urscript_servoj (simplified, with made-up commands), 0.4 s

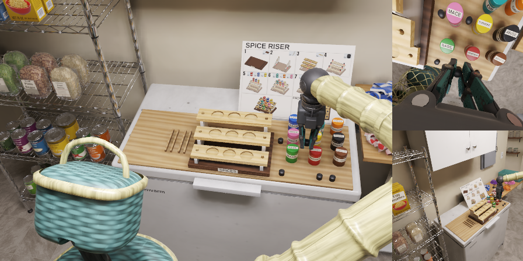R joints 159 51 17 106 -56 -74 31, 661 -458 149, -1 -1 -100, -12 -99 1, 15. Torso joints 496. Camera -277 -271 1077, 72 14 -68, 11 -99 -8
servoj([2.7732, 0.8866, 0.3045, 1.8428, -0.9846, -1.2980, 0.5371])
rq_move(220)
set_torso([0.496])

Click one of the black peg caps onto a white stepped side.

servoj([2.6731, 0.7506, 0.4255, 1.8060, -0.8919, -1.2623, 0.6127])
rq_move(238)
